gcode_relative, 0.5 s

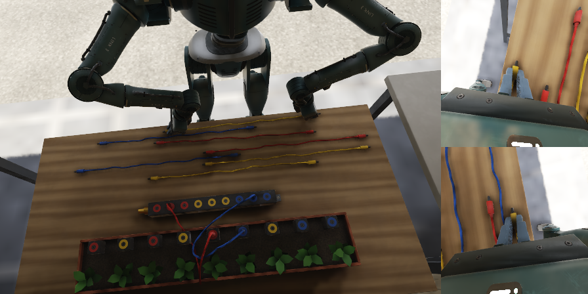R 274 -253 836, 1 -50 -86, -100 -2 0, 11. L 261 308 836, -2 50 -87, 100 3 0, 11. Base. Camera 754 -61 1729, -40 0 -92, 9 100 -4

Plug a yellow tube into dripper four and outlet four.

T1 G91 G1 X34.2 Y14.5 Z70.7 A6.2 B-4.0 C-4.8 S0.5
T2 G91 G1 X18.8 Y-32.1 Z62.4 A-6.2 B-3.5 C3.8 S0.0
